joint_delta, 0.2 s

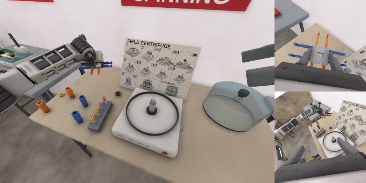R joints 35 66 26 142 -60 86 24, 271 -187 401, 45 71 -54, 77 -62 -16, 110. L joints 74 30 -70 71 -140 64 50, 695 220 170, 70 9 -71, 13 -99 0, 55. Torso joints 389. Base. Head -1 44. Camera 123 -2 486, 72 -2 -69, -2 -100 0

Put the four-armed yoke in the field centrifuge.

R500500501500500500500500 L509517503612504564529490 B500500500 E500500
